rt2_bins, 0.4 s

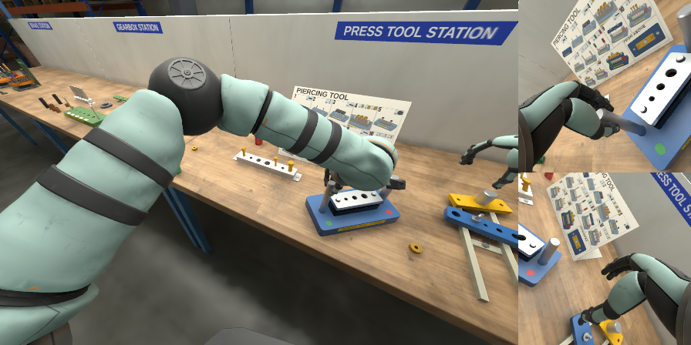R 557 -391 222, 1 0 -100, 97 26 0, 64, tips 13 1 104, 20 77 105, 5 78 105. L 511 -78 145, 3 3 -100, -98 -21 -4, 18, tips 12 -23 105, 20 -53 105, 6 -54 105. Base. Camera 143 19 518, 70 20 -68, 24 -97 -3

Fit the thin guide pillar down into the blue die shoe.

0 128 128 128 128 128 128 51 128 128 128 128 128 128 128 128 128 133 128 105 124 133 128 134 128 136 128 128 120 128 128 120 128 128 128 128
